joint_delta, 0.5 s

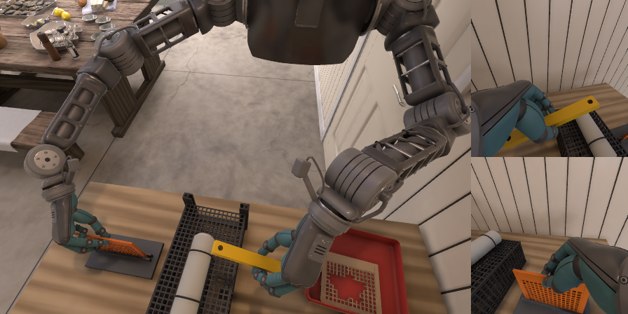R joints 64 58 -73 56 123 -46 -9, 666 -435 150, 0 59 -81, 100 -4 -3, 0, tips 15 40 124, 24 52 126, 6 53 125, -10 40 60. L joints 67 15 -58 74 52 -60 62, 687 -51 272, -3 -56 -83, -100 0 4, 19, tips 14 -31 124, 24 -64 125, 6 -64 125, -11 -42 57. Torso joints 435. Base. Camera 802 -76 728, -60 -11 -79, -16 99 -1

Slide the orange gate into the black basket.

R547582484680414516662500t508549467i492474486m498478485r500502496 L500500500500500500500485t501494499i499503499m501504499r500500500 B500500500
